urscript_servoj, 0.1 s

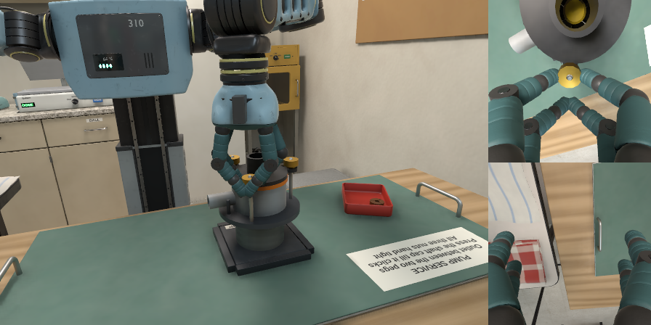R joints 112 54 -103 103 -76 92 138, 471 -234 243, 0 0 -100, 0 100 0, 112, tips 19 -66 131, 19 66 131, -19 66 131, -19 -66 131. L joints 98 35 -104 73 -81 83 107, 571 213 155, 0 0 -100, 33 94 0, 17, tips 19 16 129, 19 -17 130, -19 -5 131, -19 4 131. Torso joints 745. Base. Camera 966 146 322, -93 15 -33, 17 98 -4
servoj([1.9531, 0.9395, -1.7895, 1.7974, -1.3347, 1.6115, 2.4088]) # right
rq_move(0) # right
set_thumb([0.019, -0.066, 0.131]) # right
set_index([0.019, 0.066, 0.131]) # right
set_middle([-0.019, 0.066, 0.131]) # right
set_ring([-0.019, -0.066, 0.131]) # right
servoj([1.7158, 0.6151, -1.8219, 1.2802, -1.4069, 1.4408, 1.8730]) # left
rq_move(217) # left
set_thumb([0.019, 0.016, 0.129]) # left
set_index([0.019, -0.017, 0.130]) # left
set_middle([-0.019, -0.005, 0.131]) # left
set_ring([-0.019, 0.004, 0.131]) # left
set_torso([0.745])
set_base([0.000, 0.000, 0.0000])

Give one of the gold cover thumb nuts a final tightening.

servoj([1.9533, 0.9409, -1.7895, 1.7988, -1.3348, 1.6113, 2.4088]) # right
servoj([1.7107, 0.6135, -1.8114, 1.2904, -1.4132, 1.4465, 1.6861]) # left
rq_move(250) # left
set_thumb([0.018, -0.014, 0.110]) # left
set_index([0.019, 0.029, 0.094]) # left
set_middle([-0.019, 0.039, 0.087]) # left
set_ring([-0.019, -0.040, 0.087]) # left
set_base([0.000, 0.000, -0.0006])
